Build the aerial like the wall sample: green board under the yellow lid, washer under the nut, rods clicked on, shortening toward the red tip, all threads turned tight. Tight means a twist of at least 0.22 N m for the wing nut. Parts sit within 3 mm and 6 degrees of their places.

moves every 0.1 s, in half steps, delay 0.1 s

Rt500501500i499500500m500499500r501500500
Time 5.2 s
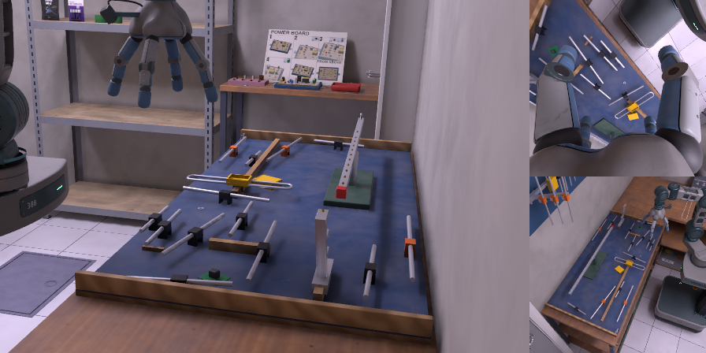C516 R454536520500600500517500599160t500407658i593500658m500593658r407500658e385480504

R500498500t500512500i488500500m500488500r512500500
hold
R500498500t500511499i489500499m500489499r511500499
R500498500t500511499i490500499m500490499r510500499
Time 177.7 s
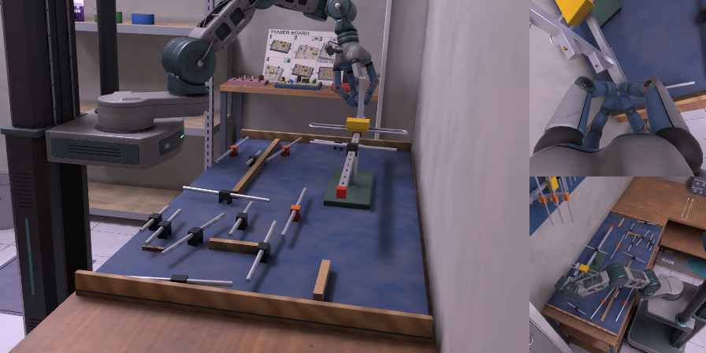C516 R568562657519591463497538592013t500483657i517500657m500515657r484500657e495490662

R506526491t500501500i499500500
R503516495500500498500t500500501i500500501m500502501r499500501
hold
Rm500502501
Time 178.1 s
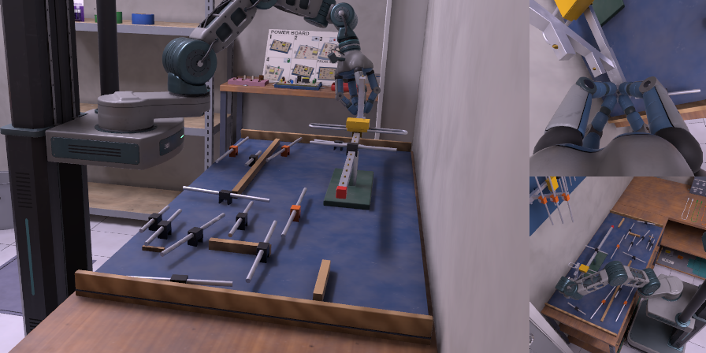C516 R569566656519591463496539592012t500484657i516500657m500515657r484500657e495490661

hold
hold
R500500500506530489500t500501499m500501500
R500500500513562474500
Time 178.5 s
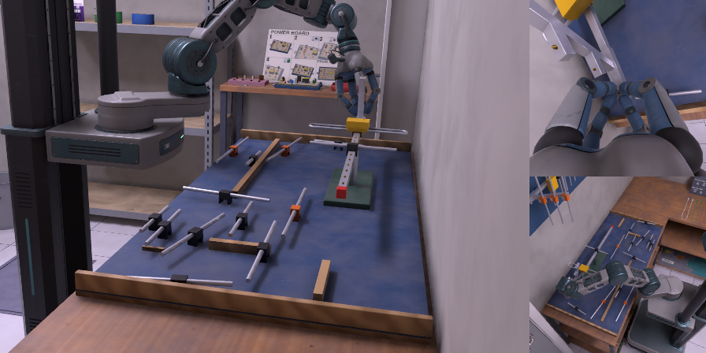C516 R570566655520591463498538592014t500483658i516500658m500516658r483500658e495490661

R500502500519584465500m500501500
R500500500520590463500
R500500500516576469500
R500500500513560476500m500499500
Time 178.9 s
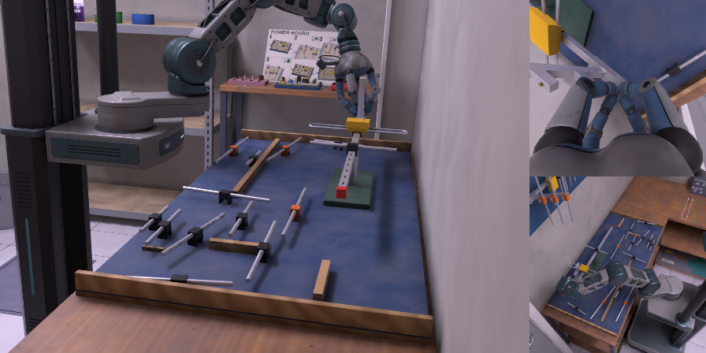C516 R570566655520591463552523582016t500483657i516500658m500518658r483500658e495490661

R500500500512550480500
R500502500510546480500m500498500
R500500500510546480500m500498499
R500500500510546482500m500498499
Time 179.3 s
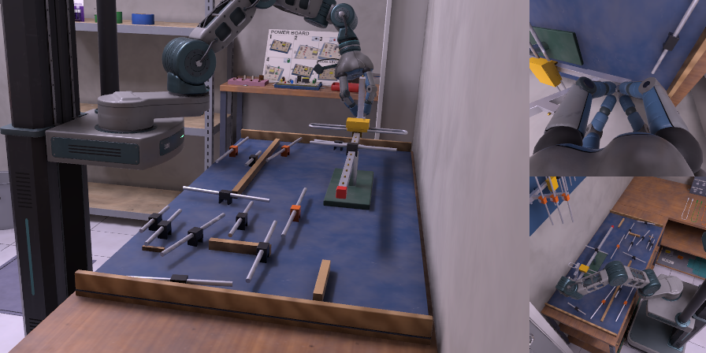C516 R569566655520591462585503552015t500483657i516500658m500518658r483500658e495489661

R500500500510546482500t500502500
R500500500510546482500m500498499
R500500500510546480500m500497499
R500500500510546480500
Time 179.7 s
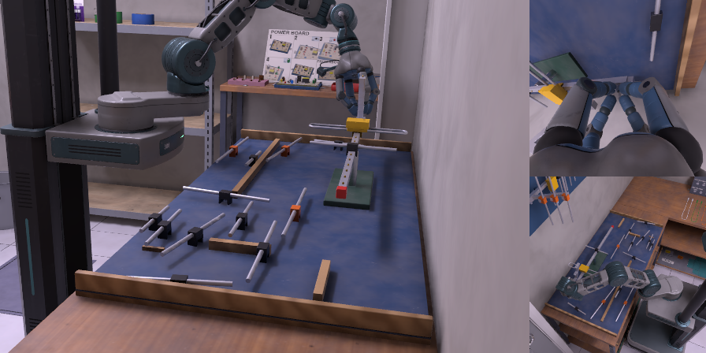C516 R569566655519591462597488520015t500484658i516500658m500517658r483500658e494489662

R500500500510546482500
R500500500512548482500t500501499
R500500500510548480500m500497498
R500500500510546480500
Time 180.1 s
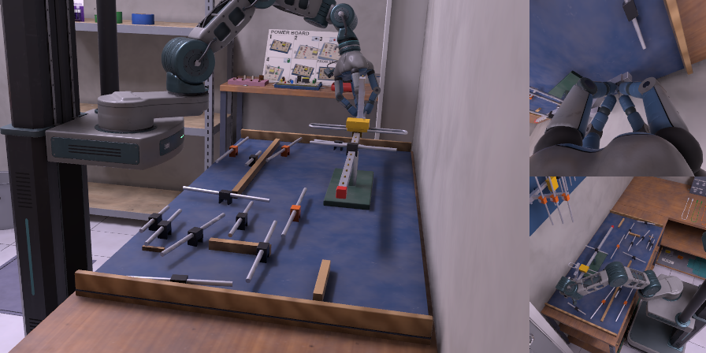C516 R569566655519591463596475489014t500484658i516500658m500517658r483500658e494490662

R500500500510546482500m500496498
R500500500510546482500t500501499
R500500500510546482500
R500500500510546480500
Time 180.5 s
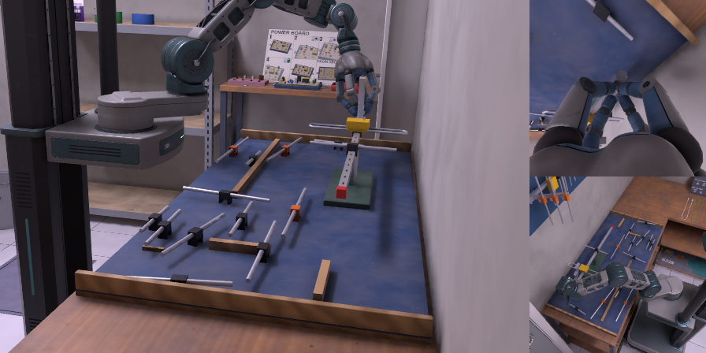C516 R569566655519591463582464456014t500484657i516500658m500517657r483500658e494490663

R500500500510546480500e496502509
R500500500510546482500
R502502500510546482500
R502502500510548480500t500503499m500496499
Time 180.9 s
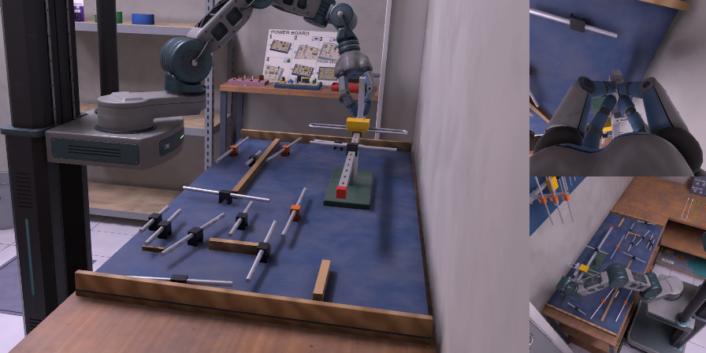C516 R569566655519591462553458426015t500483657i516500658m500517657r483500658e494490664

R502502500510548480500m500496499
R504502501510546482500t500504499
R506504499512546482500
R506504499512546480500t500506498
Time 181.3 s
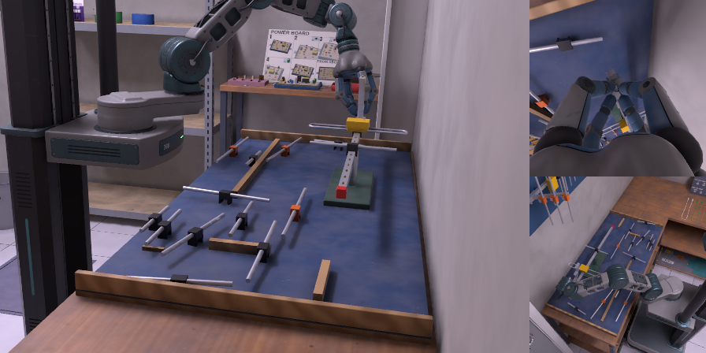C516 R569565655519591462523458412015t500481658i516500658m500516657r483500658e493490665

R507504497510546480500
R507504497510546480500t500507497
R507502497510548480500
R505498495510548480500m500499500
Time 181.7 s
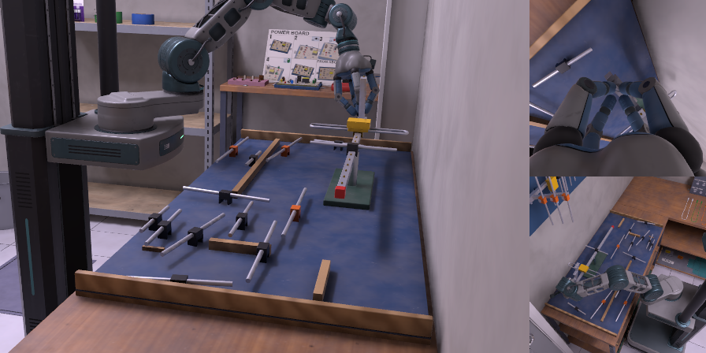C516 R569566656519591463487465407012t500484658i517500658m500515657r483500658e493491666

R505498493510548480500m500502501
R505498493510548480500m500503501
R504496491510548480500i498500499
R504496489510548480500
